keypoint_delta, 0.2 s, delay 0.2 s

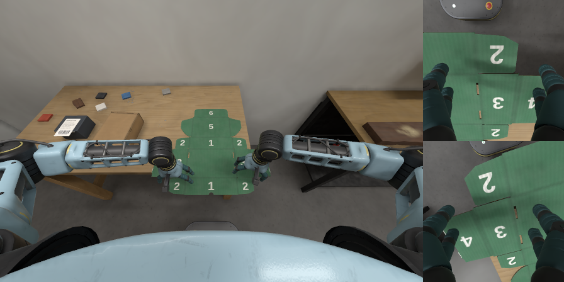R 159 568 226, -6 100 3, -96 -7 27, 100, tips 18 -58 131, 19 59 132, -19 58 131, -19 -59 132. L -149 581 206, 0 100 0, -100 0 1, 112, tips 18 66 131, 19 -66 131, -19 -66 131, -19 66 131. Base. Head 0 56. Camera 1494, 0 83 56, 100 0 0

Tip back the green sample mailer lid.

R563490544371503487541477577t500519500i500483500m500481500r500518500 L583527476499501500499500500t500500500i500500500m500500500r500500500 B500500500 E499499
